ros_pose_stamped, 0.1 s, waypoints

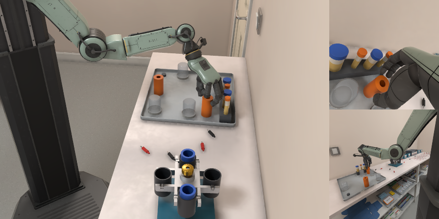R 417 555 94, 0 0 -100, 99 15 0, 55, tips 19 19 149, 31 93 150, 8 93 150, -13 49 79. Base. Camera 1317 -233 883, -68 44 -58, 54 84 0
pose: {position: {x: 0.4168, y: 0.5546, z: 0.0938}, orientation: {x: 0.653, y: 0.757, z: 0.000, w: 0.001}}
gripper: {position: 0.0547}
thumb: {thumb_x: 0.0193, thumb_y: 0.0193, thumb_z: 0.1487}
index: {index_x: 0.0309, index_y: 0.0929, index_z: 0.1499}
middle: {middle_x: 0.0081, middle_y: 0.0932, middle_z: 0.1500}
ring: {ring_x: -0.0133, ring_y: 0.0486, ring_z: 0.0795}
base: {forward: 0.0000, left: 0.0000, turn_left: 0.000}

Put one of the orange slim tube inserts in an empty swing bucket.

pose: {position: {x: 0.4168, y: 0.5549, z: 0.0948}, orientation: {x: 0.656, y: 0.755, z: 0.000, w: 0.002}}
gripper: {position: 0.0429}
thumb: {thumb_x: 0.0193, thumb_y: 0.0243, thumb_z: 0.1487}
index: {index_x: 0.0309, index_y: 0.0858, index_z: 0.1499}
middle: {middle_x: 0.0081, middle_y: 0.0860, middle_z: 0.1500}
ring: {ring_x: -0.0132, ring_y: 0.0488, ring_z: 0.0780}
base: {forward: 0.0002, left: 0.0000, turn_left: -0.001}
